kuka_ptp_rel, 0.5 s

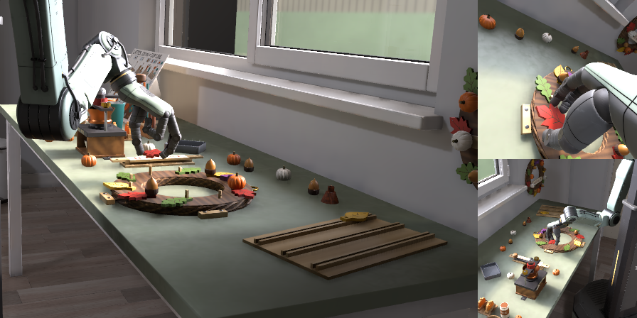R joints -102 8 106 -39 -109 75, 106 457 80, 0 0 -100, 98 21 0, 41, tips 20 25 148, 31 86 150, 8 85 150, -13 51 68. Torso joints 647. Base. Camera 743 -936 380, -28 94 -20, 95 30 5

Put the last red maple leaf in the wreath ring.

PTP_REL {A1 0.22, A2 -0.53, A3 -2.25, A4 0.61, A5 2.30, A6 1.69}
GRIP(26.2)
